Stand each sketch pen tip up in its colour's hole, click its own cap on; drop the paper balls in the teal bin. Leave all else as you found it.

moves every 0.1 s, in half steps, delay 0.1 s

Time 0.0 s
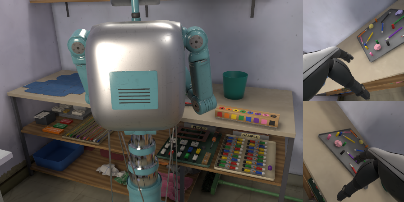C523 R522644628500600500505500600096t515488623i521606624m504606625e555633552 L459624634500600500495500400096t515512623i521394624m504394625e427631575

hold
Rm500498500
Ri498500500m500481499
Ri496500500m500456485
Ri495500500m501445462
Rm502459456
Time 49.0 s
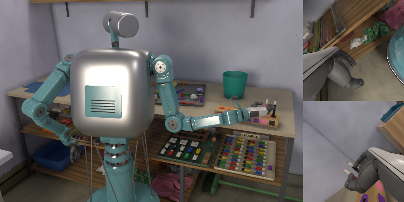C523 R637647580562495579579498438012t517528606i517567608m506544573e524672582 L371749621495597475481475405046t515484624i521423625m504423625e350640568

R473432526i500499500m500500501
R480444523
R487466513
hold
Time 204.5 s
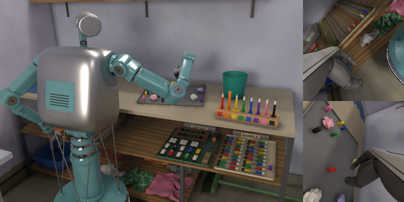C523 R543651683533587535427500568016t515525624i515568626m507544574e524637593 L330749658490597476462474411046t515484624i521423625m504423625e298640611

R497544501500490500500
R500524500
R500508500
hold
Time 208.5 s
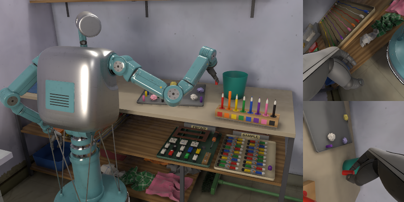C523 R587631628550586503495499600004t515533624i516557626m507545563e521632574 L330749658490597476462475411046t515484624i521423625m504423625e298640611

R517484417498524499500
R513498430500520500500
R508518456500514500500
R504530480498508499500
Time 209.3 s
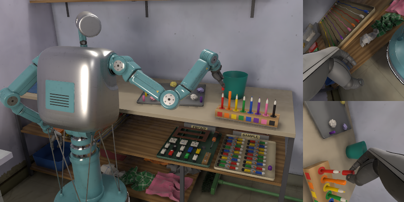C523 R590632610550586493514500599004t515533624i516557626m507545563e517636570 L330749658490597476462475411046t515484624i521423625m504423625e298640611

R502512501507500498500
R502516501
R502518501
R500520500
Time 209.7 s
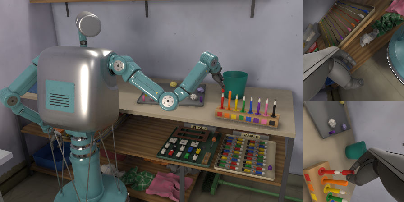C523 R591635610551586496514496599004t515533624i516557626m507545563e516638570 L330749658490597476462474411046t515484624i521423625m504423625e298640611

R500522500t501508498i501492497
R500522500t500503499i500497499
R500522500t500499500i500501500
R500518500t500499500i500501500
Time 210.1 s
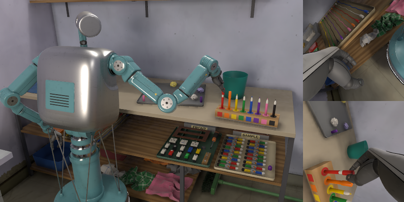C523 R591640610551586496514497599005t515531624i516558626m507545563e513641570 L330749658490597476462474411046t515484624i521423625m504423625e298640611

R500510500t500498500i500502500
R500504500t500498500i500502500
Rt500495500i499507500m500500502
Rm500501504
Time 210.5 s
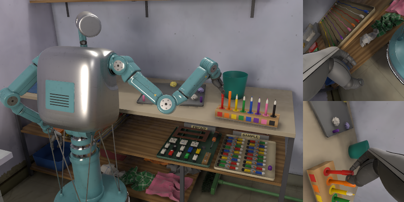C523 R591642610551586496514497599008t515529624i516560626m507545563e513642570 L330749658490597476462474411046t515484624i521423625m504423625e298640611

Rt500498500m500499506
Rt501501500m500499503
Rm499498505
Rt500501500m499499505
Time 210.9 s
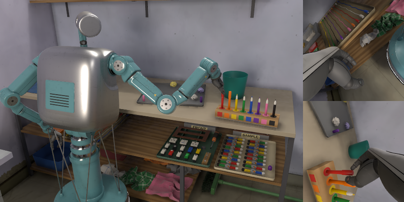C523 R591642610551586496514497599013t515527624i515566626m507544568e513642570 L330749658490597476462474411046t515484624i521423625m504423625e298640611

R500496500t500498500i500502499m499500505
R499476502t500497500m500500502
R499452504i500502500m500500502
R492434516m500500501
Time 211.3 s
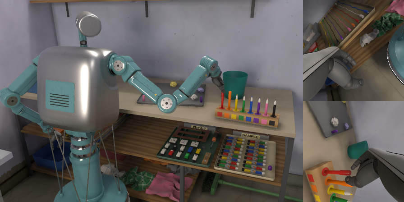C523 R591638610551586496514496599015t515526624i515568625m506543573e513641570 L330749658490597476462474411046t515484624i521423625m504423625e298640611

R485426533
R474440559497500501500
R464460581
R461478592
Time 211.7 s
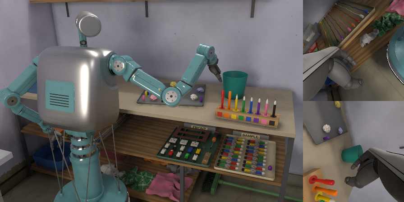C523 R586625620550586495514498599016t515525624i515569626m506543574e519633572 L330749658490597476462474411046t515484624i521423625m504423625e298640611

R458488594
R457494595499498502500
R459502596
R461520590500500500500
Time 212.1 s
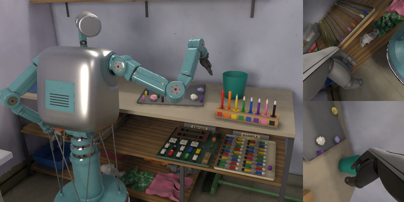C523 R577622640550586494514499599016t515525624i515569626m506543574e524628574 L330749658490597476462474411046t515484624i521423625m504423625e298640611

R464542581500500500500
R473568563
R482588542
R489598526
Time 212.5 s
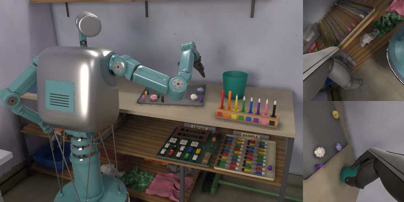C523 R571633656550586493514500599016t515525624i515569626m506543574e526624576 L330749658490597476462474411046t515484624i521423625m504423625e298640611

R494596517
R497586509
R499574504
R499560502
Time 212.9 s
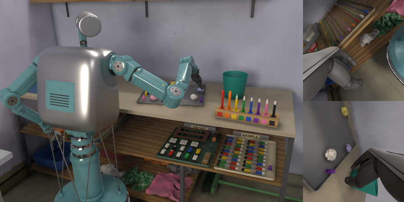C523 R569653659550586493514499599016t515525624i515569626m506543574e521634576 L330749658490597476462474411046t515484624i521423625m504423625e298640611

R500544500
R498524499
hold
R500500500
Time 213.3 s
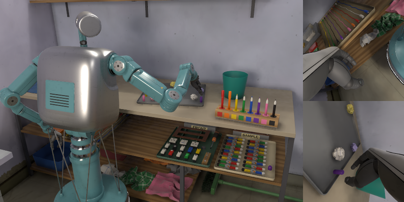C523 R569661659550586494514499599016t515525624i515569626m506543574e518638575 L330749658490597476462474411046t515484624i521423625m504423625e298640611

hold
R500502500
R500516500497500501500
R502530501
R502534501
R500534500t500503500i500496500
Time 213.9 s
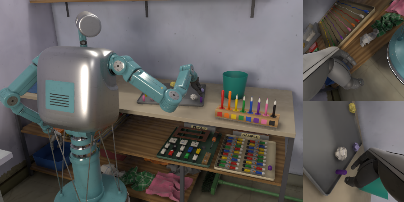C523 R569664659549587493514500599016t515525624i515569626m506543574e517639575 L330749658490597476462474411046t515484624i521423625m504423625e298640611

R501526498t500505500i500494500
R500516500i500493500
R500510500t500504500i501493500
R500506500t500504500i501493500
